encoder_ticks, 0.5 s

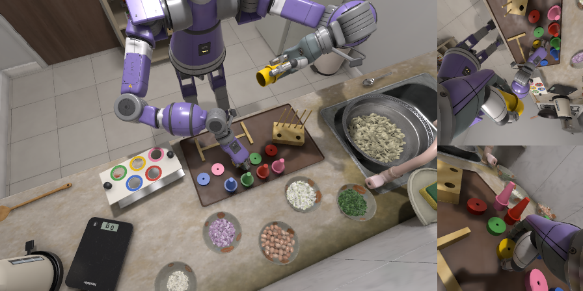R joints 77 32 -78 102 37 -64 49, 508 -22 21, 0 1 -100, 91 41 0, 42, tips 15 18 124, 24 76 125, 6 75 125, -10 40 61. L joints 98 47 -48 95 -49 87 -7, 449 65 401, 15 -99 -4, 50 4 86, 33, tips 14 -22 124, 23 -70 125, 5 -70 125, -10 -43 56. Torso joints 493. Base. Camera 806 -199 855, -42 13 -90, 34 94 -2
2920,2414,1162,3208,2468,1322,2608,42,15,18,124,24,76,125,6,75,125,-10,40,61,3158,2581,1499,3132,1486,3042,1964,33,14,-22,124,23,-70,125,5,-70,125,-10,-43,56,493,0,0,2048

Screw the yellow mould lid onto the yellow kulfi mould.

2938,2429,1188,3237,2508,1300,2607,28,18,49,115,22,59,122,6,59,120,-10,41,58,3157,2564,1493,3102,1517,3053,1997,18,16,-51,115,22,-54,121,5,-53,118,-10,-44,56,493,0,0,2048
